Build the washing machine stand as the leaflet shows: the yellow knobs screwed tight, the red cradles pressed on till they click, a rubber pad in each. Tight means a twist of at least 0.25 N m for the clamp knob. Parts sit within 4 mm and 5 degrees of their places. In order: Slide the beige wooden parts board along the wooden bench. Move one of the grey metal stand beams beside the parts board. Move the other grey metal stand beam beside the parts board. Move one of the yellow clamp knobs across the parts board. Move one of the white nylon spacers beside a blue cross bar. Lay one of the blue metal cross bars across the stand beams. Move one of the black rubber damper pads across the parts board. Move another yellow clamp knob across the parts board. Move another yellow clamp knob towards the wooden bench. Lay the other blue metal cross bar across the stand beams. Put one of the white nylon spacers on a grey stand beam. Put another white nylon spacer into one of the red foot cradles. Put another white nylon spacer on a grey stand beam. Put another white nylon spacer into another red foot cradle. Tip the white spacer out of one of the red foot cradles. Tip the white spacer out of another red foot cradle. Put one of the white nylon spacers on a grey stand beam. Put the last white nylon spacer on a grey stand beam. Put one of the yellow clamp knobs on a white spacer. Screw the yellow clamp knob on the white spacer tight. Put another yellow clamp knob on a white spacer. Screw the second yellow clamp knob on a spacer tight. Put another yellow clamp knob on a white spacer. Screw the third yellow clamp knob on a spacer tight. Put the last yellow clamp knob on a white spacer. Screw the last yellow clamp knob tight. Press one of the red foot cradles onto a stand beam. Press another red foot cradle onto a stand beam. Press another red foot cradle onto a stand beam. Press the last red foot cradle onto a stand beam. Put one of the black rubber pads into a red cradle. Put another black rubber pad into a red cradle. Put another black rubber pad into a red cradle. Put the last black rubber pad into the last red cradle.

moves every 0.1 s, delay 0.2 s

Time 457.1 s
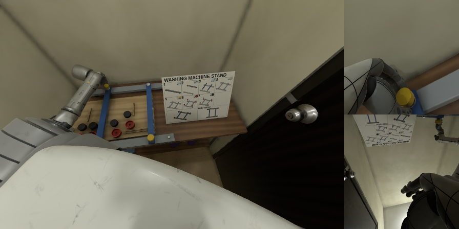C558 R571632213550418528441491580104t509490633i525612635m507613635r489613631e533604137 L382659409503600502535501406038t514476634i526422636m507422636r489457571e386613297

L503500501499444502500
L503499501498444502500e547495549
L503499501498453502500
L502497501498473502500
hold
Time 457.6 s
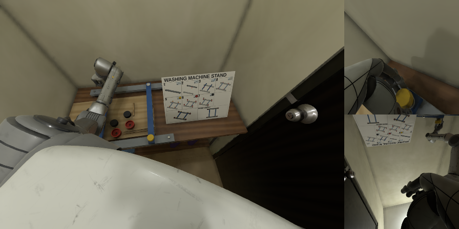C558 R571632212550418528441491580104t509490633i525612635m507613635r489613631e533604137 L382659410501600501597500477038t514477634i526422636m507422636r489457571e411621313

L501498498
L501498498500500501500
hold
Lt500498500i500504500m500503500
L500499499500501500500t501495500i500506500m500505500
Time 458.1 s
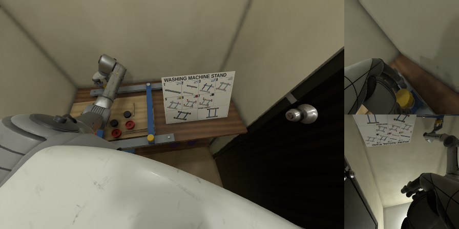C558 R571632212550418528441491580104t509490633i525612635m507613635r489613631e533604137 L383659410499600500600501491038t514477634i526422636m507422636r489457571e417619320

L500499499500502500500i500506500m500505500
L500499499500502500500t501496500i500501499m500500499
L501499499500510500500t501489497i499507498m500506498
L501499499500530500500t503473491i498514496m499513495r500500497
L500499499500547500500t505460483i497521493m499521492
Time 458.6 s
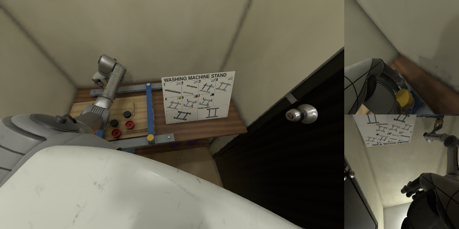C558 R571632212550418528441491580104t509490633i525612635m507613635r489613631e533604137 L383659410499600500599501488032t515473634i526426635m507425635r489457571e416619320

L499498498500554500500t504460483i497521493r500500497e453501457
L499498498500555499500t504460483m500520492r500500497
L499498498500556499500t504462484i497519494m500519492r500500497
L500498499500556499500t503465486i498517494m499517493r500500497
L500499499500556499500t503469489i498515496m499515495r500499497
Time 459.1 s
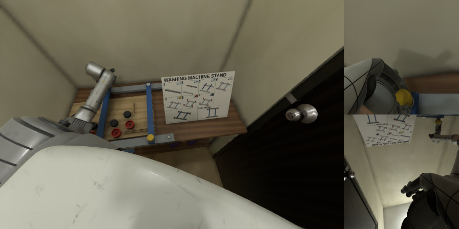C558 R571632213549418528441491580104t509490633i525612635m507613635r489613631e533604137 L383659410499600499557500418027t515471634i526429635m507427635r489456566e398620304

L499499499500555499500t502473491i498513496m500513495r500499497
L499499499500555499500t502475492i498511497m500512496r500499497
L498499500499555499500t501477493m500511496r500499498
L498499500499555499500t501478493i499510497
L499499501499552499500t501479494m500510497r500498499
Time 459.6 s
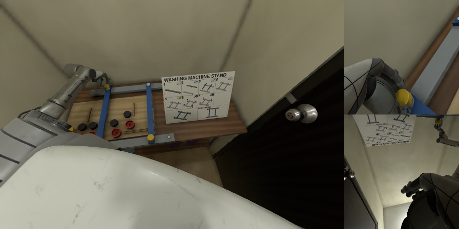C558 R571632213549418528441491580104t509490633i525612635m507613635r489613631e533604137 L383659410498600500463499407028t515472634i526429635m507427635r489455562e378602300

L500499501500544499500t501478493m500511496
L500499501499538499500t501475492i497512497m499512496
L500499501499532500500t501474492m499513496
L501498501499520500500t502471490i497515496m499515495
L501498501499508500500t502470489i498516495m500516494
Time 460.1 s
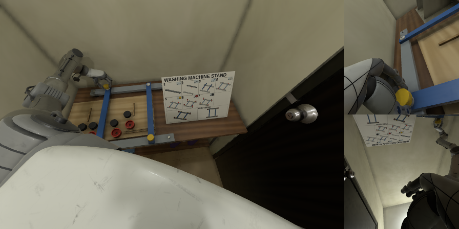C558 R571632213550418528441491580104t509490633i525612635m507613635r489613631e533604137 L382659410499600501407500462028t515471634i526428635m507427635r489453560e385590322

Lt502470489m500515494
Lt502471490i498515496
L501498500500500501500t501478493i498511497m499511496
L501498500500499501500t500492498i499504499m500504499
Lt500500499i500499500m500499500
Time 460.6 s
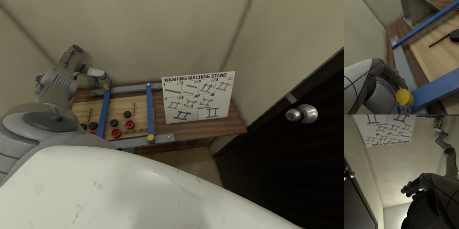C558 R571632213549418528441491580104t509490633i525612635m507613635r489613631e533604137 L382659410500600500404500474028t515472634i527429635m507427635r489453560e394585333

L501498501500498500500t500501500
L501499501500495500500i500499500m500499500
L501499500500482501500i499499500
L500499499501469501500t500501500i499497500m500497500
L500498498501460500500t500502500i499497500
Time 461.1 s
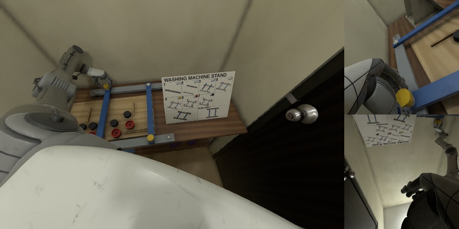C558 R571632212550418528441491580104t509490633i525612635m507613635r489613631e533604137 L382659410499600500405499468033t514475634i527427636m507425635r489453560e392586330

L500498498502454499500
L502499498502450499500r500501501e481522451
L503499498502447500500i500499500r500502505e499536458
L503499500502445500500r500501506
L502499501503444500500r500501506e528545483
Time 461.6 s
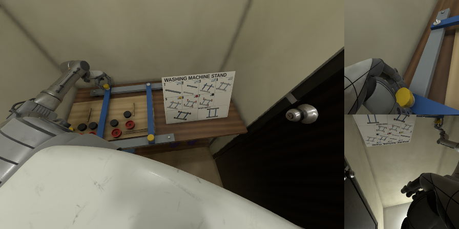C558 R572632212549418528441491580104t509490633i525612635m507613635r489613631e534604137 L383659410499600498455498411038t514476634i526423636m507422635r489454561e377595305

L501499501502444501500r500501505
L501500500501444501500r500502504
L501499500501444502500r500501503
L501500500500444502500
L502500500500444502500
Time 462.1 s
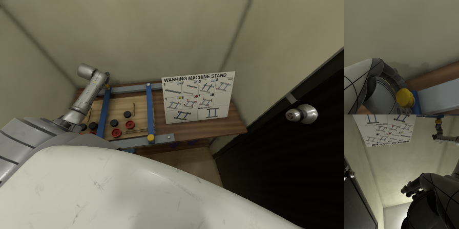C558 R571632213550418528441491580104t509490633i525612635m507613635r489613631e533604137 L383659410501600500549499413038t514477634i526422636m507422635r489456570e390616299

L502499500500444502500
L502499500499449502500
L502499500499469502500
L502499499499488501500
hold
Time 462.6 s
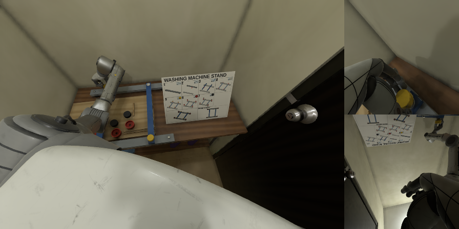C558 R571632212550418528441491580104t509490633i525612635m507613635r489613631e533604137 L382659410500600501599500487038t514477634i526422636m507422635r489456571e414620317

hold
hold
Li499501500
L501498499500501501500t500497500i499505500m499504500
L500498499500502501500t501496500i500506500m499505500
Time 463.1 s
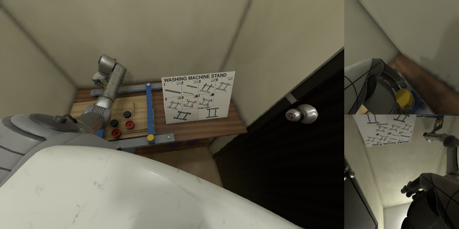C558 R571632212550418528441491580104t509490633i525612635m507613635r489613631e533604137 L383659410499600500600501492038t514477634i526422636m507422635r489456571e417619320

L500499499500502500500t501496500i500506500m500505500
L500499499500506500500t500500501i500501500m500505500e492501495
L501499499500523500500t501485497i499508498m500507498r500500499
L501499499499543500500t503469490i498516495m499513494r500500497
L501499499499553499500t505460484i497520493m499517492e456503458
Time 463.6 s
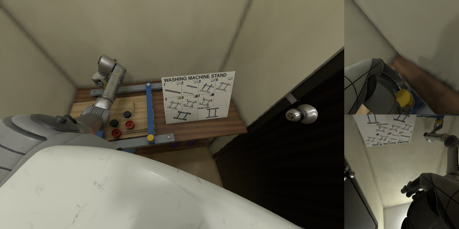C558 R571632212550418528441491580104t509490633i525612635m507613635r489613631e533604137 L382659410499600500599501484032t514475635i526427636m507427636r489456571e416619319

L500498499500555499500t504465486i498519493m500515493r500500497
L500498499500556499500t504465487i498520494m500516494r500500497
L500498499500556499500t503467488i498519494m500515494r500500497
L501498499500556499500t503470490i497517495m500513495r500500497
L501499499500555499500t502474492i497515496m500511496r500499497
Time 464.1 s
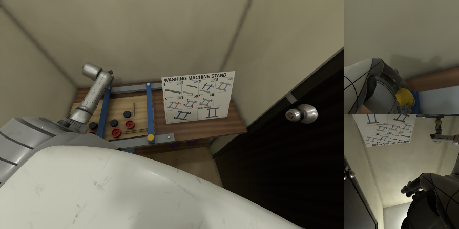C558 R571632213549418528441491580104t509490633i525612635m507613635r489613631e533604137 L383659410498600499545500411027t515472634i527428635m506428635r489456566e395619301

L501499499500555498500t502477493i498514497m500510497r500499497
L500499499499555498500t502479494i498512497m500509497r500499497
L500499499499555499500t501481495m500508497r500499498
L500499499499554499500t501483495i498511497
L501499500499547499500t501483496m500507498r500498499
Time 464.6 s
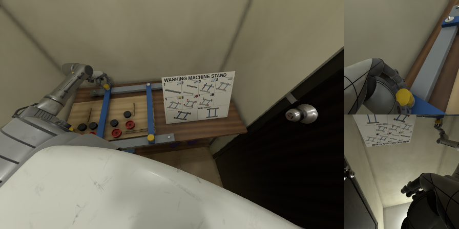C558 R572632213549418528441491580104t509490633i525612635m507613635r489613631e533604137 L383659410498600499451498413028t515472634i526428636m507428635r489455561e377599302

L501499500499539499500t501481495i498512497m500508498
L500499500499534499500t502476493i498513496m500510497
L501498499499524500500t502477493
L502498499499511500500t502478493i498514496
L501498499499503501500t502478493
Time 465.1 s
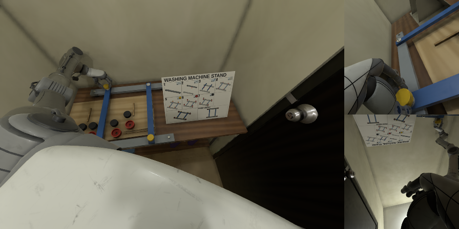C558 R571632213550418528441491580104t509490633i525612635m507613635r489613631e533604137 L382659410500600501405500469028t515472634i526428636m507428635r489453560e389588327

Lt502477493
Lt502477493
Lt502479494i498512497m499509497
Lt501490498i499506499m500504499
L501498499500499500500t500500499i500499500m501500500
L501498499500498500500t500501500m500499500
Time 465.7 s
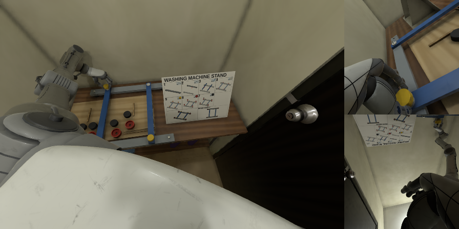C558 R571632212550418528441491580104t509490633i525612635m507613635r489613631e533604137 L383659410499600500404499474028t515473634i526428636m507428635r489453560e394585332

L501499499500497500500i500499500m500499500
L500499499500487501500t500499500i500499500m500499500
L500499498500473501500t500501500i500498500m500498500
L500499497501463500500t499503500i500496500m500496500
L500498497502456500500t499504500
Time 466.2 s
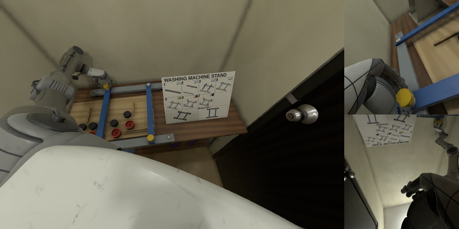C558 R571632212550418528441491580104t509490633i525612635m507613635r489613631e533604136 L382660410498600499408498461033t514475634i527426636m507426636r489453560e390587328

L501499498502450500500t500502500r500500501e476518448
L503499498502447499500t500499500i500499500m500499500r500501503e493532455
L503499499503446499500i499499500r500502505e510542466
L502499500503445500500r500501506
L502499501502444501500i499500500r500501506
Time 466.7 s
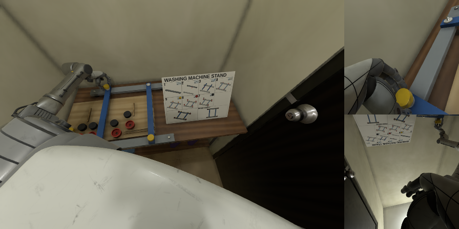C558 R572632213550418528441491580104t509490633i525612635m507613635r489613631e534604137 L383659410499600498467498406039t514477634i527422636m507423636r489454562e377598303

L501500500501444501500r500501505
L501500500501444502500r500502504
L501500500501444502500
L502500500500444502500
L502500500499444501500
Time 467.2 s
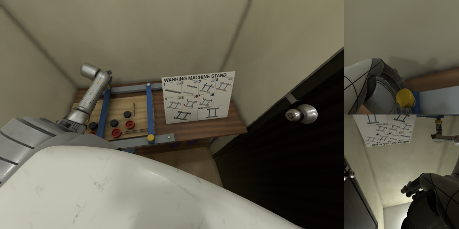C558 R571632213550418528441491580104t509490633i525612635m507613635r489613631e533604137 L382659410501600500561500421038t514477634i525422636m507422636r489456571e394618300

L502499500499446501500
L503499500499462502500
hold
L500498498499496502500
L500498497
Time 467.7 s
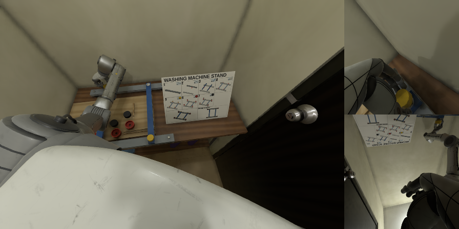C558 R571632212550418528441491580104t509490633i525612635m507613635r489613631e533604137 L382660410500600501600500491039t514477634i525422636m507422636r489457571e416620319

hold
L501499499
hold
Lt501497500i500505500m500503500
L500498499500501500500t501495500i500507500m500506500
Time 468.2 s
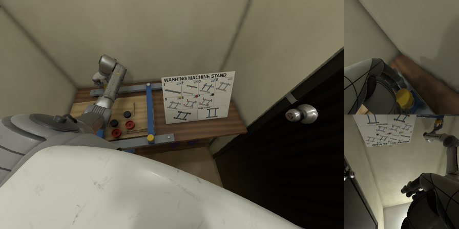C558 R571632212550418528441491580104t509490633i525612635m507613635r489613631e533604137 L383659410499600500600501492039t514477634i525422636m507422636r489457571e417619320

L500498499500502500500t501495500i500507500
L501499499500503500500t500499500i500503500m500502500
L501499499500511500500t501486497i499508498m499506498r500500499
L501499499500530500500t503472491i498515495m499513494r500500497e474508473
L500499499500546500500t504464486i498519493m499517492
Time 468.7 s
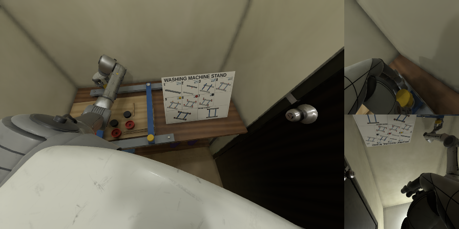C558 R571632212550418528441491580104t509490633i525612635m507613635r489613631e533604137 L383659410499600500599501488032t514474634i526427636m507426636r489457571e417619320

L500499498500554499500t503466487i498517494m500515493r500500497
L500498498500555499500t503466488i498517495m500516494r500500497e451492461
L500498499500556499500t503468488r500500497
L500498499500556499500t503470490i497515496m499515495r500500497
L500498499500556499500t502474492i497513496m499513496r500499497
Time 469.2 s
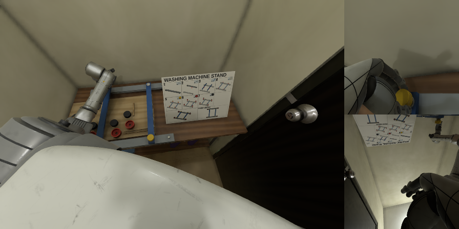C558 R571632213549418528441491580104t509490633i525612635m507613635r489613631e533604137 L383659410498600499558500418028t515472634i527429635m507427635r489457566e399620304

L500499499500555499500t502477493i498512496m499511496r500499497
L499499499500555499500t501480495i498510497m500510497
L499499499500555499500t501482495m500509497r500499498e486462526
L499499500499555499500t501482495
L499499500499552499500t501481495r500499499
